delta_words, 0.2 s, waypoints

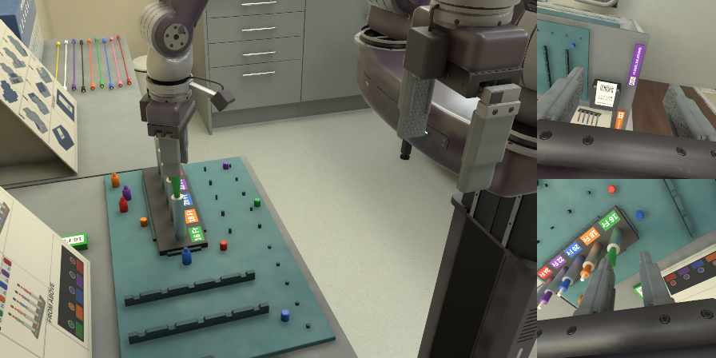R -148 440 742, -3 100 4, -14 3 -99, 31. L 166 237 430, 0 100 -1, 30 -1 -95, 94. Base. Camera 644, 1 54 84, 100 -1 0

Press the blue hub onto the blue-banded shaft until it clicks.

R right 5 down 11 near 16 cw 10 L tipaway 0 B500500500
